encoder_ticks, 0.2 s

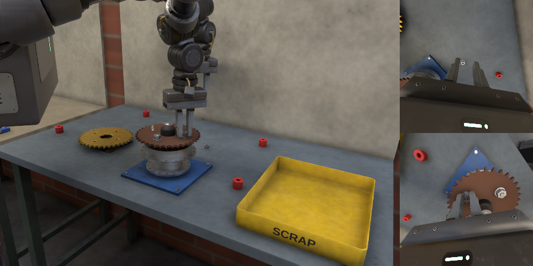R joints 111 -10 -124 97 -51 17 -79, 459 29 143, 0 0 -100, -99 -10 0, 16. L joints 111 30 -125 88 -66 19 -123, 583 297 184, 0 0 -100, 100 2 0, 30. Torso joints 756. Base. Camera 246 -795 471, 28 89 -36, 96 -29 3
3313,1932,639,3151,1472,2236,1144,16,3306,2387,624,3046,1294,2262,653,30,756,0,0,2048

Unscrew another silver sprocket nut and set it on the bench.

3317,1930,635,3151,1479,2238,806,0,3306,2388,624,3046,1294,2263,652,30,756,0,0,2048
